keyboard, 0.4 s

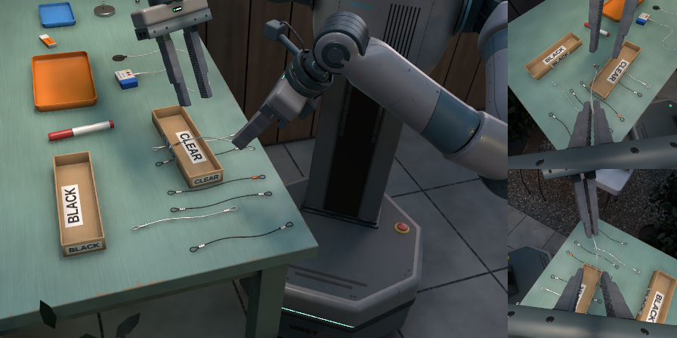R -72 560 856, 30 89 -34, -75 0 -66, 36. L 17 593 779, -51 84 19, 34 0 94, 6. Camera 741, 4 65 76, 100 -6 0

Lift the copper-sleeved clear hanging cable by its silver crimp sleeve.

L> a11 r4 w9 e7 x6
